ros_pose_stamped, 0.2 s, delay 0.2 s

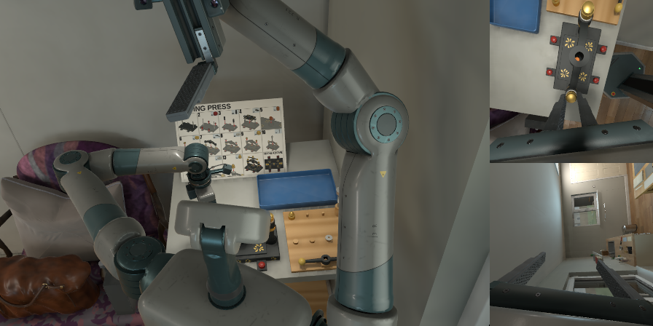R -2 -6 1904, -93 -35 9, 1 -25 -97, 128. L 451 360 1013, 0 0 -100, -63 -78 0, 27. Base. Camera -316 -307 2119, 63 41 -66, 49 -87 -7
right_pose: {position: {x: -0.0022, y: -0.0063, z: 1.9036}, orientation: {x: -0.446, y: -0.508, z: 0.651, w: 0.344}}
right_gripper: {position: 0.1280}
left_pose: {position: {x: 0.4515, y: 0.3602, z: 1.0128}, orientation: {x: 0.942, y: -0.335, z: 0.002, w: 0.002}}
left_gripper: {position: 0.0269}
base: {forward: 0.0000, left: 0.0000, turn_left: 0.000}

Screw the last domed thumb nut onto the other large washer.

right_pose: {position: {x: -0.0020, y: -0.0060, z: 1.9036}, orientation: {x: -0.446, y: -0.508, z: 0.651, w: 0.344}}
left_pose: {position: {x: 0.4518, y: 0.3604, z: 1.0121}, orientation: {x: 0.951, y: -0.308, z: 0.002, w: 0.002}}
left_gripper: {position: 0.0419}
base: {forward: 0.0002, left: -0.0001, turn_left: 0.000}
